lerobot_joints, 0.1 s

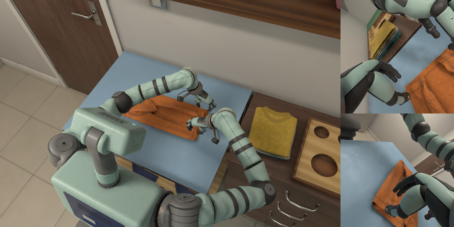R joints 58 54 -36 108 120 -79 -16, 481 -99 63, 1 16 -99, 0 99 16, 31, tips 12 18 104, 18 61 105, 4 62 105. L joints 90 15 -50 55 102 -85 -10, 609 -86 65, 7 11 -99, -12 99 11, 36, tips 13 -15 104, 18 -64 105, 3 -64 105. Torso joints 160. Base. Camera -57 -369 1125, 45 32 -83, 46 -88 -10
{"right_j1.pos": 57.7, "right_j2.pos": 54.2, "right_j3.pos": -36.2, "right_j4.pos": 107.7, "right_j5.pos": 120.4, "right_j6.pos": -79.1, "right_j7.pos": -15.9, "right_grip.pos": 39, "right_thumb_x.pos": 12.3, "right_thumb_y.pos": 17.5, "right_thumb_z.pos": 104.0, "right_index_x.pos": 18.2, "right_index_y.pos": 61.4, "right_index_z.pos": 105.0, "right_middle_x.pos": 3.6, "right_middle_y.pos": 61.6, "right_middle_z.pos": 105.2, "left_j1.pos": 89.9, "left_j2.pos": 15.3, "left_j3.pos": -49.9, "left_j4.pos": 55.1, "left_j5.pos": 102.1, "left_j6.pos": -84.8, "left_j7.pos": -9.9, "left_grip.pos": 45, "left_thumb_x.pos": 13.0, "left_thumb_y.pos": -14.9, "left_thumb_z.pos": 104.0, "left_index_x.pos": 17.8, "left_index_y.pos": -63.8, "left_index_z.pos": 105.1, "left_middle_x.pos": 3.4, "left_middle_y.pos": -63.9, "left_middle_z.pos": 105.2, "t1.pos": 160.4, "forward.pos": 0.0, "left.pos": 0.0, "turn_left.pos": 0.0}

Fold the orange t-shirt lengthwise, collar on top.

{"right_j1.pos": 55.5, "right_j2.pos": 53.1, "right_j3.pos": -36.6, "right_j4.pos": 106.9, "right_j5.pos": 118.4, "right_j6.pos": -78.1, "right_j7.pos": -18.1, "right_grip.pos": 39, "right_thumb_x.pos": 12.6, "right_thumb_y.pos": 18.1, "right_thumb_z.pos": 104.0, "right_index_x.pos": 18.2, "right_index_y.pos": 61.4, "right_index_z.pos": 105.0, "right_middle_x.pos": 3.6, "right_middle_y.pos": 61.7, "right_middle_z.pos": 105.1, "left_j1.pos": 88.6, "left_j2.pos": 13.3, "left_j3.pos": -50.2, "left_j4.pos": 52.5, "left_j5.pos": 99.8, "left_j6.pos": -82.1, "left_j7.pos": -12.5, "left_grip.pos": 45, "left_thumb_x.pos": 13.1, "left_thumb_y.pos": -14.8, "left_thumb_z.pos": 104.0, "left_index_x.pos": 17.8, "left_index_y.pos": -63.3, "left_index_z.pos": 105.1, "left_middle_x.pos": 3.5, "left_middle_y.pos": -64.5, "left_middle_z.pos": 105.1, "t1.pos": 160.3, "forward.pos": -0.1, "left.pos": -0.1, "turn_left.pos": 0.0}
